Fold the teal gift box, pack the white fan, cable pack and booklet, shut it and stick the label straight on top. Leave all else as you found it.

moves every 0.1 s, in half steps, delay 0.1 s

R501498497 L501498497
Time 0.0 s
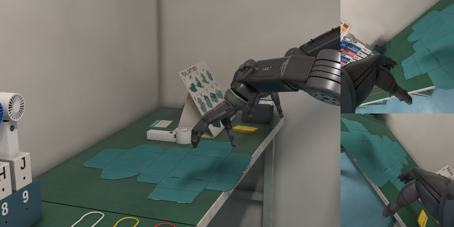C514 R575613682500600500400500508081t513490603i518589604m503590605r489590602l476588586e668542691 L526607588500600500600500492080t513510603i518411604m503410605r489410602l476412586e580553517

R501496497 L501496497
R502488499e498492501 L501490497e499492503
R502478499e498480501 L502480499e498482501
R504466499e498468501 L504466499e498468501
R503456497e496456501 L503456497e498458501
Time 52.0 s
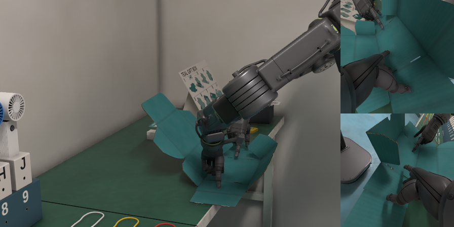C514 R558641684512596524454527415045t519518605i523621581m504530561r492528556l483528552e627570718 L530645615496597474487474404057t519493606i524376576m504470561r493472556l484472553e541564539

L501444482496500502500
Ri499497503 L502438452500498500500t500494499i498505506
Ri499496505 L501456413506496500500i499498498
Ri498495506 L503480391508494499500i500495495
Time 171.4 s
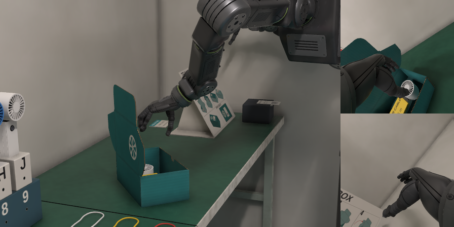C514 R549557791436570531438429534081t512490603i518589604m503589605r490590603l477585587e659574760 L487607626478597512595524481057t513496604i518426605m503426605r489425602l477427592e529521560

L507466599509562526500
L514466598508562529500
L522468595508562529500
L523474584508556524500
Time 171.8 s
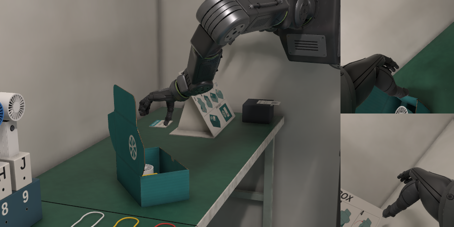C514 R549557791436570531438429534081t512490603i518589604m503589605r490590603l477586587e659574760 L487602643471593524579537452057t513496604i518426605m503426605r489425602l477427592e528526560

L518482556504538516500
hold
L504496512
L504498505501504502500
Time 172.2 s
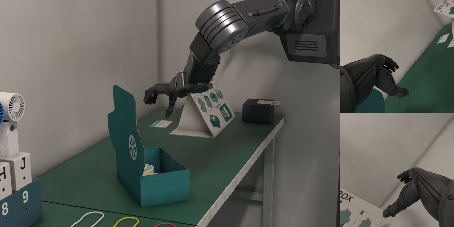C514 R549557791436570531438429534081t512490603i518589604m503589605r490590603l477586587e659574760 L489599654468589534561546436057t513496604i518426605m503426605r489425602l477427592e528531561

Rl500502499
hold
hold
hold
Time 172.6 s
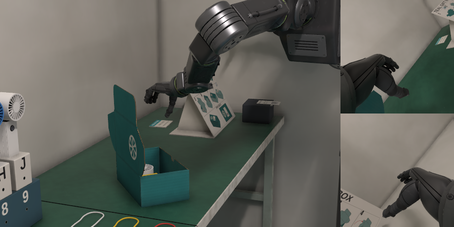C514 R549557791436570531438429534081t512490603i518589604m503589605r490590603l477588586e659574760 L490598654468588534560547435057t513496604i518426605m503426605r489425602l477427592e528531561

B500500505
B501500513
B501499523
B501499532
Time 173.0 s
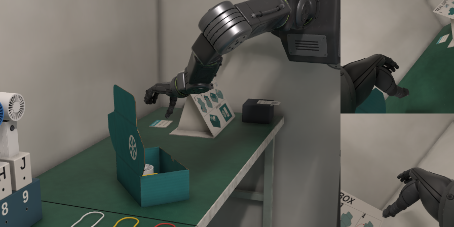C514 R545557789435570529437429532081t512490603i518589604m503589605r490590603l477588586e657574761 L490598651467588534562547437057t513496604i518426605m503426605r489425602l477427592e529531559

B502499541
B503499549
B503499556
B503499563
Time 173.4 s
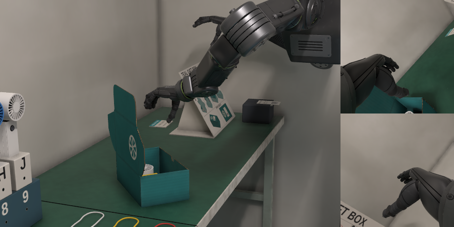C514 R527557779432570521434429523081t512490603i518589604m503589605r490590603l477588586e643574765 L490598634463588529570547446057t513496604i518426605m503426605r489425602l477427592e541531550

B503499568
B504498573
B504498576
B504498578
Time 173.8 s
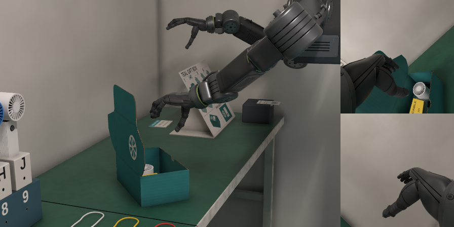C514 R502556757429570506430429509081t512490603i518589604m503589605r490590603l477588586e619574769 L497598608458588521580547462057t513496604i518426605m503426605r489425602l477427592e563531537

B504499579
B504499580
B504498579
B504498576
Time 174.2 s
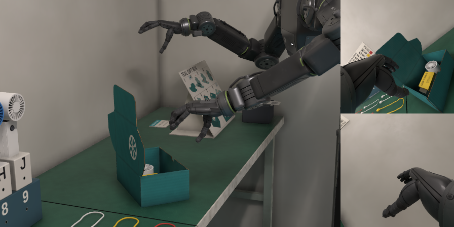C514 R479557727430570488430429491081t512490603i518589604m503589605r490590603l477588586e590574766 L510598581454588510586547482057t513496604i518426605m503426605r489425602l477427592e592531528

B504499573
B503499568
B503499562
B503499556
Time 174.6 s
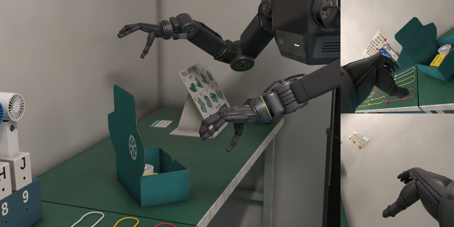C514 R465557695434570473434429477081t512490603i518589604m503589605r490590603l477588586e564574758 L527599560453588500588547501057t513496604i518426605m503426605r489425602l477427592e619531526

B503499549
B502499541
B501499532
B501499523
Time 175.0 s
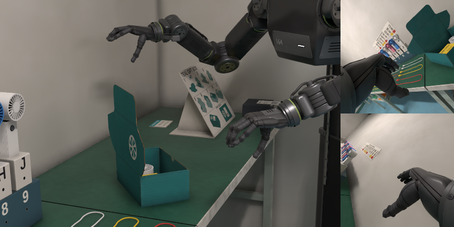C514 R460557674439570464438429467081t512490603i518589604m503589605r490590603l477588586e548574749 L541599548454588493587547514057t513496604i518426605m503426605r489425602l477427592e638531528

B501500513
hold
hold
hold
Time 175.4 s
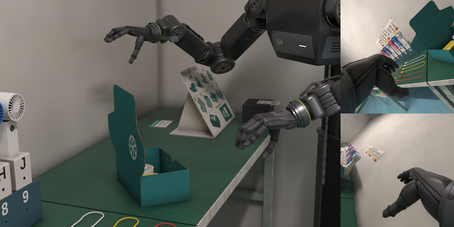C514 R460557669440570462439429465081t512490603i518589604m503589605r490590603l477588586e544574746 L544599546454588491587547517057t513496604i518426605m503426605r489425602l477427592e644531529

hold
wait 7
R503500499
R501508492496498494500
R502520479493496484500e485490500
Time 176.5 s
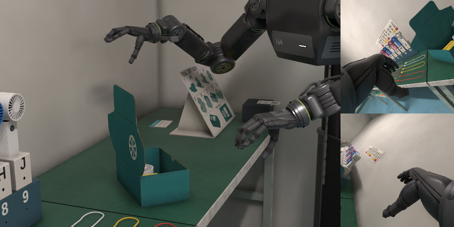C514 R460557669440570462439429465081t512490603i518589604m503589605r490590603l477588586e544574746 L544598546454588491587547517057t513496604i518426605m503426605r489425602l477427592e644531529

R504538465489494469500e473478502
R506558455486494455500e462468504
R507576451485496442500e455460503
R510596454484502429500e448450505
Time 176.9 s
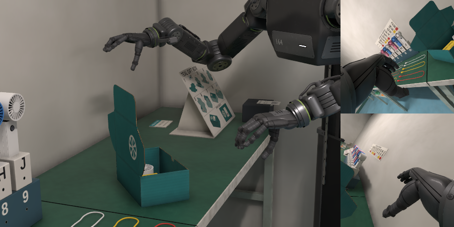C514 R460564662454577456428438467081t512490603i518589604m503589605r490590603l477588586e540572746 L544598546454588491587547517057t513496604i518426605m503426605r489425602l477427592e644531529

R510614470487512417500e448440507
R509628495490524409500e448430511
R506638533495542403500e451420514
R501644576500562400500e459414520
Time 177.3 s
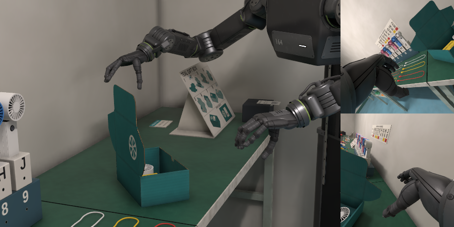C514 R463582657488587452406474476081t512490603i518589604m503589605r490590603l477588586e532564746 L544598546454588491587547517057t513496604i518426605m503426605r489425602l477427592e644531529

R497640622505582405500e469412524
R495632664509600411500e480412528
R497616702514616419500e492416531
R504598731516626429500e502420533
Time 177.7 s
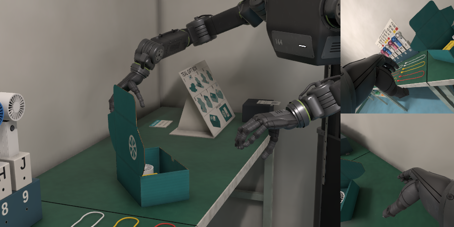C514 R463605675514587452405526520081t512490603i518589604m503589605r490590603l477588586e527550750 L544599546454588491587547517057t513496604i518426605m503426605r489425602l477427592e644531529

R515578748518634440500e512428535
R526560751520634452500e519440534
R539544741520630461500e524452531
R549530721521620470500e526458530
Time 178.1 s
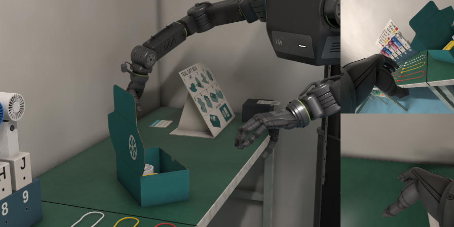C514 R464618714508587451455547576081t512490603i518589604m503589605r490590603l477588586e528538756 L544598546454588491587547517057t513496604i518426605m503426605r489425602l477427592e644531529

R557522692518608477500e526468526
R556514659516590483500e525474523
R549508622514570486500
R537504582510550491500
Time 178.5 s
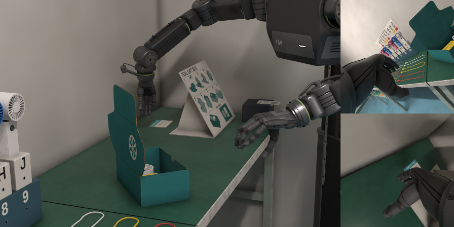C514 R471622744493591459511542590081t512490603i518589604m503589605r490590603l477588586e533532761 L544598546454588491587547517057t513496604i518426605m503426605r489425602l477427592e644531529

R524502547
hold
R506500507503504499500
hold
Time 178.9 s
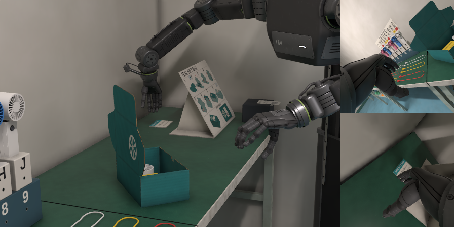C514 R475622752489592464527538588081t512490603i518589604m503589605r490590603l477588586e535531762 L544598546454588491587547517057t513496604i518426605m503426605r489425602l477427592e644531529

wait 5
R501498498
hold
hold
hold
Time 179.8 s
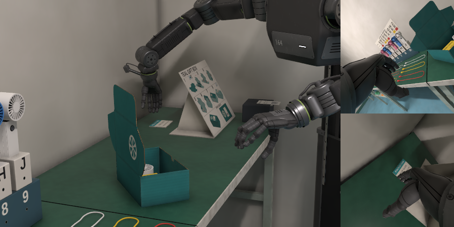C514 R475622752489593464527537589081t512490603i518589604m503589605r490590603l477588586e535531762 L544598546454588491587547517057t513496604i518426605m503426605r489425602l477427592e644531529

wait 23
R517510533
R529522566
R541530595
R545532605
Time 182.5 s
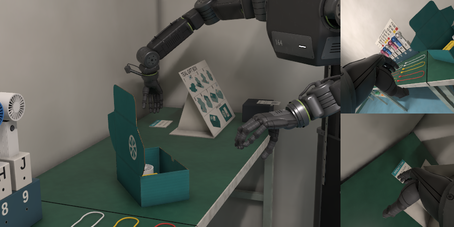C514 R476624756489593464527537589081t512490603i518589604m503589605r490590603l477588586e536531763 L544598546454588491587547517057t513496604i518426605m503426605r489425602l477427592e644531529

R546532608500498500500
R545532605
R540532597
R533532583
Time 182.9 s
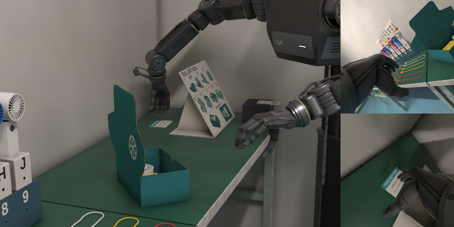C514 R483629773490593463527538589081t512490603i518589604m503589605r490590603l477588586e540531765 L544598546454588491587547517057t513496604i518426605m503426605r489425602l477427592e644531529

R523530564
R516532545
R510532528
R505532513
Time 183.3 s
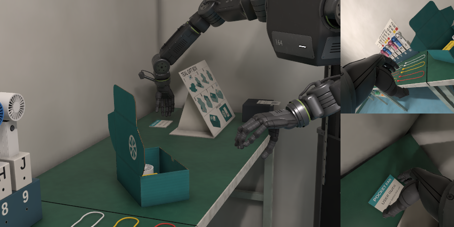C514 R487635784490593463527538589081t512490603i518589604m503589605r490590603l477588586e539533764 L544598546454588491587547517057t513496604i518426605m503426605r489425602l477427592e644531529

R505522504
R502512501
hold
hold
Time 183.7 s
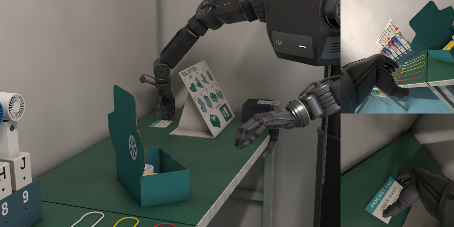C514 R488639786490593464527537589081t512490603i518589604m503589605r490590603l477588586e537536763 L544598546454588491587547517057t513496604i518426605m503426605r489425602l477427592e644531529

hold
Rm500502500
R501502498499500502500
R502502496
R500502489m500503501
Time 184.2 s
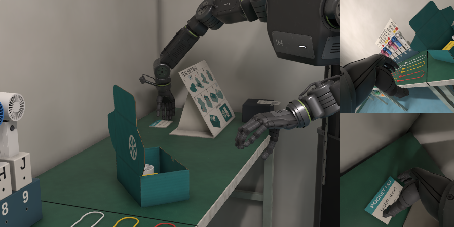C514 R488639786490593465527537589081t512490603i518589604m503588605r490590603l477588586e536536763 L544598546454588491587547517057t513496604i518426605m503426605r489425602l477427592e644531529

R496502479
R490502461
R483504446
R480504429
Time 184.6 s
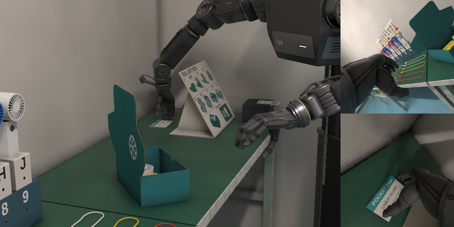C514 R487638784489593466527536589081t512490603i518589604m504595604r490590603l477588586e537536763 L544598546454588491587547517057t513496604i518426605m503426605r489425602l477427592e644531529

R476504421m499493502
R477504415m500492502e479500487
R475504414m500491502
R475504414m500492502
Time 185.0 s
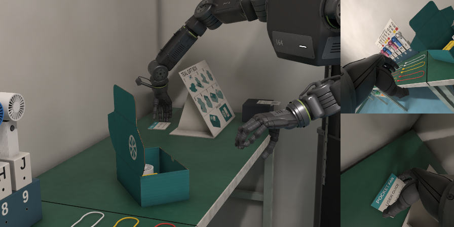C514 R484638773490593466527535590081t512490603i518590604m503594604r490590603l477588586e535535762 L544598546454588491587547517057t513496604i518426605m503426605r489425602l477427592e644531529

R475504414i499499500m500492502
R475504414
R476504412
R475502414
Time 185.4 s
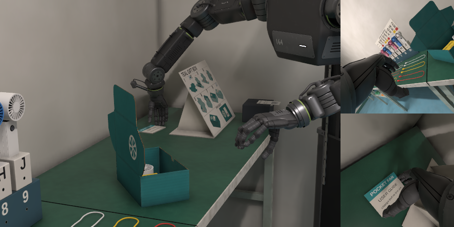C514 R480639760490593466527536589081t512490603i517589604m503589605r490590603l477588586e531536759 L544598546454588491587547517057t513496604i518426605m503426605r489425602l477427592e644531529

R474502411
R475502414i501499500
R475502414m500498501
R475502414i501498500m500499500
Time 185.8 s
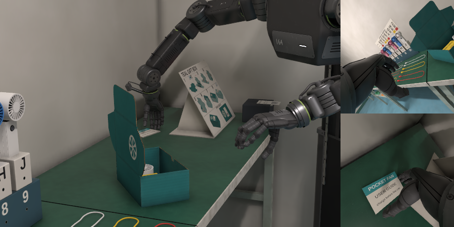C514 R476639747489593466527536589081t512490603i517589604m503587606r490590603l477588586e527537755 L544598546454588491587547517057t513496604i518426605m503426605r489425602l477427592e644531529

R475502414i500497501e464508461
R475502414i500496501m500500501
R474502416i500495502m500500501
R477502424i500494502m500500501
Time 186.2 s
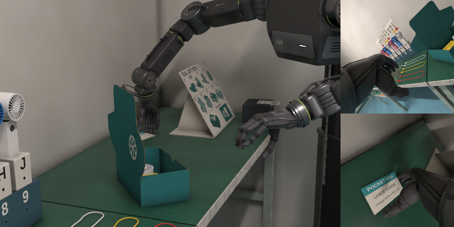C514 R472639734489593465527536589081t512490603i518587604m503588605r490590603l477588586e522539749 L544598546454588491587547517057t513496604i518426605m503426605r489425602l477427592e644531529

R479504431i500498501
R483504441
R486502451i500503499
R491494468i500504499
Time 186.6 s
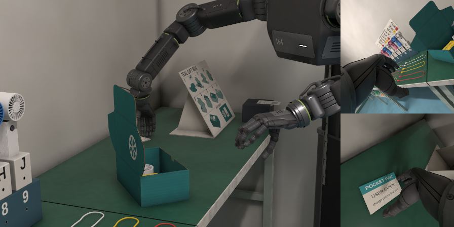C514 R469639723490593466527536590081t512490603i518583606m503592605r490590603l477588586e517540743 L544598546454588491587547517057t513496604i518426605m503426605r489425602l477427592e644531529

R498484488i500505498m500495501
R502466501
R506448507m500500499
R504432506i500501500m500502499
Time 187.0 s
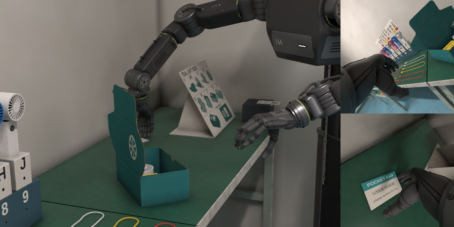C514 R468637720489593465527537589081t512490603i518588604m503587606r490590603l477588586e517540743 L544599546454588491587547517057t513496604i518426605m503426605r489425602l477427592e644531529

R503428503
R501444503
hold
hold
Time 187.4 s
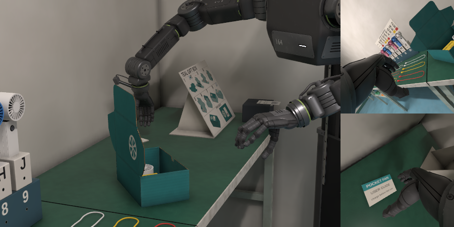C514 R468626721489593464526537589081t512490603i518590604m503589605r490590603l477588586e520535748 L544598546454588491587547517057t513496604i518426605m503426605r489425602l477427592e644531529

hold
hold
hold
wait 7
Ri498500500m500487500r500493501l500499501
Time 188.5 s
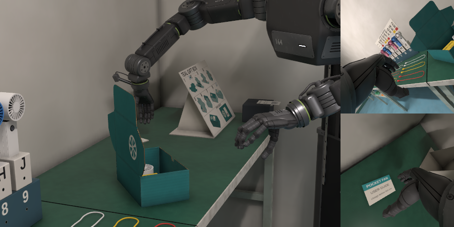C514 R468625721489593464526537589081t512490603i518589604m503589605r490590603l477588586e520534749 L544598546454588491587547517057t513496604i518426605m503426605r489425602l477427592e644531529

Ri496500500m500461488r500469497l501483506
Ri496500500m501454471r501448476l504456499
Ri497499500m502466461r502456458l506448476
Rm502485470r502478459l504466461
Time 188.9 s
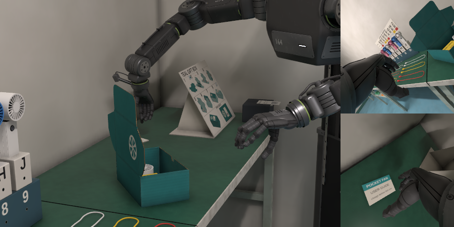C514 R468625721489593464526537589065t512490603i514590604m504545585r490545589l479555590e520534749 L544598546454588491587547517057t513496604i518426605m503426605r489425602l477427592e644531529

Rr501495480l501489468
Rl500500485
Rr500500496l500501495
hold
